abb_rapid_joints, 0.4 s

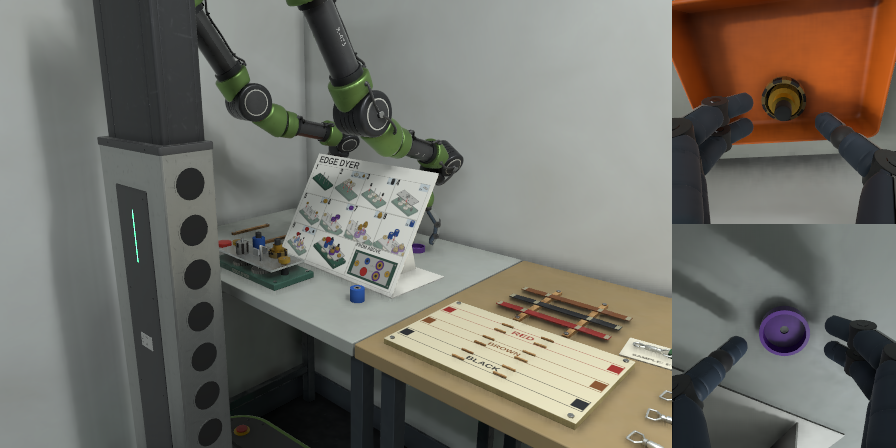R joints 5 23 50 31 -97 51, 542 -203 39, 1 -1 -100, 52 -85 1, 64, tips 0 -40 146, 12 41 147, -12 41 147. L joints -13 25 51 -39 -78 -82, 605 164 65, -1 -4 -100, 25 97 -4, 51, tips 0 35 145, 12 -33 146, -12 -33 147. Torso joints 791. Base. Camera -686 -1026 500, 71 65 -28, 68 -74 -1
T_ROB_R: MoveAbsJ [4.6,22.7,50.2,31.1,-97.0,51.2], vmax, fine, tool0;
T_ROB_R: g_MoveTo 64.1;
T_ROB_R: Set_thumb [0.0,-39.9,145.8];
T_ROB_R: Set_index [11.5,41.3,146.8];
T_ROB_R: Set_middle [-11.5,41.3,146.8];
T_ROB_L: MoveAbsJ [-13.0,25.5,50.8,-38.8,-78.2,-82.3], vmax, fine, tool0;
T_ROB_L: g_MoveTo 50.8;
T_ROB_L: Set_thumb [0.0,34.7,145.0];
T_ROB_L: Set_index [11.5,-33.2,146.3];
T_ROB_L: Set_middle [-11.5,-33.2,146.6];
Set_torso [790.5];
Set_base [0.0,0.0,0.0];

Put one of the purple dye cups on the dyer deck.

T_ROB_R: MoveAbsJ [4.7,24.5,43.7,30.8,-93.0,48.6], vmax, fine, tool0;
T_ROB_R: g_MoveTo 32.7;
T_ROB_R: Set_thumb [0.0,-24.7,142.8];
T_ROB_R: Set_index [11.5,28.4,145.3];
T_ROB_R: Set_middle [-11.5,28.4,145.3];
T_ROB_L: g_MoveTo 51.3;
T_ROB_L: Set_thumb [0.0,34.2,145.1];
T_ROB_L: Set_index [11.5,-33.2,146.4];
T_ROB_L: Set_middle [-11.5,-33.2,146.7];
Set_base [0.2,0.1,0.0];
